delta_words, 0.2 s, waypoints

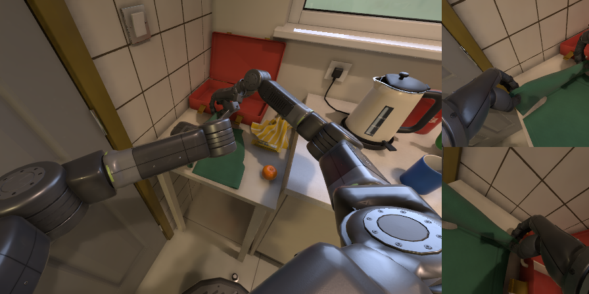R -3 446 623, -16 98 9, -87 -19 45, 1, tips 16 40 123, 23 57 125, 6 57 125, -10 43 56, -22 42 51. L -88 410 412, -3 93 37, 84 23 -48, 1, tips 16 -41 122, 23 -58 125, 5 -57 124, -10 -43 56, -22 -42 51. Base. Head -30 44. Camera 1378, 2 72 70, 100 -2 0

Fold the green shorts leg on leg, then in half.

R left 3 away 1 close 1t500509497i499494498m500495497r500500500l501499501 L left 3 away 1 tipaway 0 close 1t500492497i500504498m500504498r500500500l501500500 B499500500
